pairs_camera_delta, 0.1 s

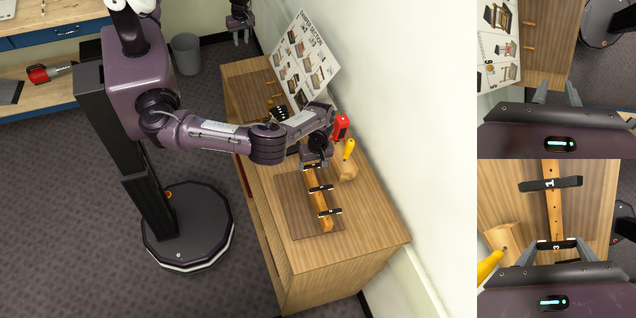R 274 24 1295, 5 55 84, -98 19 -7, 75. L 12 -501 1491, 4 55 83, -95 29 -14, 33. Base. Camera 1229, -4 -55 -83

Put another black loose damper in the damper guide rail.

R: position x=+0 y=-9 z=-14 grip=-10 | L: position x=+0 y=+0 z=+0 | base forward=+0 left=+0 turn_left=+0.0
